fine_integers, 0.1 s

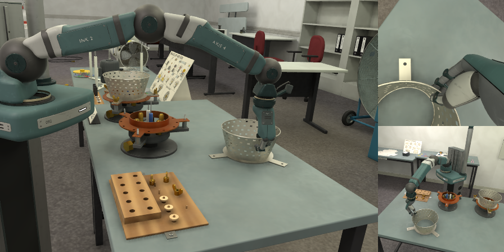R 638 352 72, -29 53 -80, 38 -70 -60, 2, tips 15 38 125, 24 54 126, 6 55 125. Base. Camera 787 -664 459, -34 88 -32, 93 37 5
63801,35208,7190,-24307,-6217,2157,160,1507,3765,12462,2408,5359,12602,648,5491,12525,0,0,0

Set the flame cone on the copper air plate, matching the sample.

63780,35251,7181,-24309,-6217,2158,0,2163,8113,9659,1805,3130,11337,393,3177,11137,-7,0,-1
